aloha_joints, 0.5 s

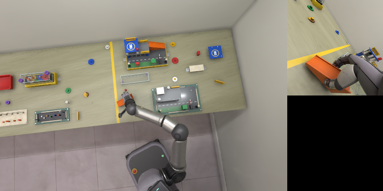R joints 132 27 44 90 -84 -48 60, 601 -95 50, 0 1 -100, 100 -5 0, 35, tips 13 13 105, 20 61 105, 5 61 105, -8 34 51. Torso joints 550. Base. Camera 386 -119 1319, 15 -7 -99, -46 -89 0
[2.312, 0.480, 0.768, 1.569, -1.465, -0.838, 1.055, 0.43, 0.013, 0.013, 0.105, 0.020, 0.061, 0.105, 0.005, 0.061, 0.105, -0.008, 0.034, 0.051, 0.550, 0.000, 0.000, 0.000]

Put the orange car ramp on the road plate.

[2.347, 0.719, 0.983, 1.637, -1.194, -0.904, 0.310, 0.25, 0.014, 0.030, 0.101, 0.019, 0.053, 0.103, 0.005, 0.053, 0.102, -0.008, 0.035, 0.048, 0.550, 0.000, 0.000, 0.000]
